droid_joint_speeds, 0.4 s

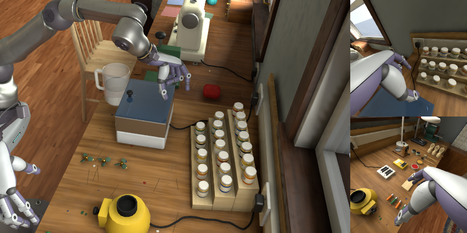R joints -2 8 91 134 -57 -91, 507 -303 220, 28 28 -92, 40 -90 -15, 106, tips 16 -12 136, 28 115 137, 5 116 138, -18 116 134. L joints -12 43 44 130 -65 -102, 708 202 206, 30 -18 -94, -56 -83 -2, 40, tips 16 -8 137, 26 -94 138, 6 -36 98, -11 -31 88. Camera 901 -692 907, -15 73 -66, 96 26 7

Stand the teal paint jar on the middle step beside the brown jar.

done
